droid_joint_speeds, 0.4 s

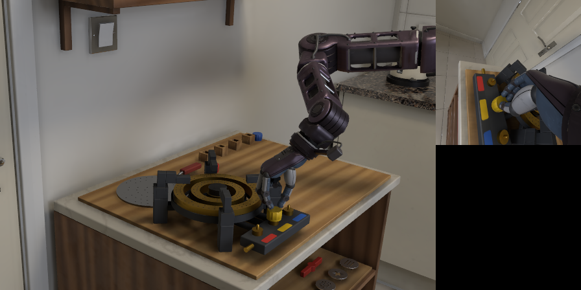R joints 73 70 -94 109 -141 74 -83, 486 -357 102, 2 1 -100, 71 -70 0, 8, tips 13 29 104, 20 50 105, 5 49 105, -8 34 55, -18 33 50. Torso joints 758. Base. Camera 1424 184 613, -75 -56 -34, -61 79 5

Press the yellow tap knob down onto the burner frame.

[-0.07, -0.04, -0.02, -0.07, -0.05, -0.07, 0.04, 1.00, 0.003, 0.042, -0.014, -0.004, -0.022, -0.008, -0.002, -0.022, -0.010, 0.000, 0.000, -0.007, 0.001, 0.000, -0.005, 0.000, 0.000, 0.000, 0.000]
